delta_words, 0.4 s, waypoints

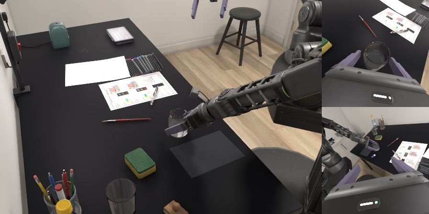R 186 473 1274, -24 54 -81, -91 16 37, 110. L 54 726 874, -56 69 46, 63 0 78, 101. Camera 766, -1 60 80, 100 1 0

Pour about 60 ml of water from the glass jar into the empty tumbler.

R right 0 tipaway 0 L down 6 tipaway 0 close 13
